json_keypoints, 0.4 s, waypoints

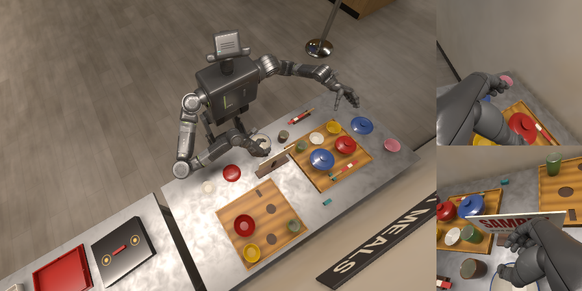R 327 36 186, -18 78 -60, 94 -5 -34, 30, tips 16 25 124, 21 69 125, 4 69 125, -12 69 121, -28 71 110. L 382 492 252, 80 -33 -50, -38 -92 0, 96, tips 15 10 124, 21 -103 125, 4 -103 125, -13 -104 122, -28 -102 103. Base. Camera 649 -326 1215, -40 12 -91, 48 87 -10
{"right": {"points": [348.2, -57.3, 258.7, 303.6, 37.3, 194.9, 350.3, 34.9, 178.0], "thumb": [15.5, 24.6, 124.2], "index": [20.8, 69.2, 125.2], "middle": [3.8, 69.4, 125.3], "ring": [-12.0, 69.4, 121.1], "little": [-27.7, 71.5, 109.6]}, "left": {"points": [285.7, 532.0, 311.9, 359.5, 438.7, 251.9, 404.1, 545.8, 252.2], "thumb": [15.0, 9.8, 123.8], "index": [21.0, -102.8, 125.1], "middle": [4.3, -102.8, 125.4], "ring": [-12.7, -103.7, 121.8], "little": [-28.0, -102.5, 103.3]}, "base": [0.0, 0.0, 0.000]}

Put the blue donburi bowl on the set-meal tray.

{"right": {"points": [344.1, -44.1, 190.5, 298.3, 49.9, 126.5, 344.8, 48.0, 109.6], "thumb": [15.5, 23.8, 124.2], "little": [-27.4, 70.8, 109.6]}, "left": {"points": [285.7, 532.0, 312.1, 359.5, 438.6, 252.0, 404.1, 545.7, 252.3], "thumb": [15.1, 9.9, 124.0], "index": [20.9, -103.0, 125.6], "middle": [4.4, -102.9, 125.4], "ring": [-12.6, -104.2, 121.1], "little": [-28.0, -101.9, 103.6]}}
